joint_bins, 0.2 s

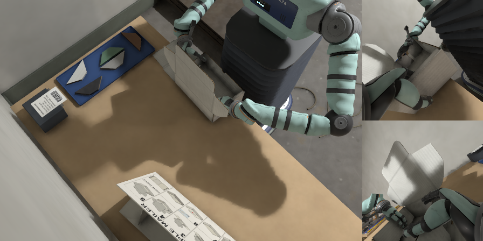R joints -16 19 -7 113 122 -48 3, 337 -122 879, 5 100 -4, 99 -4 9, 70, tips 17 -1 106, 18 82 106, 7 81 105. L joints 50 50 -61 107 105 -63 -27, 384 81 831, 0 -3 -100, 12 99 -3, 34, tips 13 -24 104, 18 -71 105, 3 -71 105. Torso joints 258. Base. Camera 978 390 2194, -30 -27 -92, -69 73 1

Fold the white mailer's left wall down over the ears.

128 128 128 128 128 128 128 231 128 128 128 128 128 128 128 128 128 124 130 132 128 133 131 119 100 127 127 128 128 128 128 128 128 128 128 128 128 128
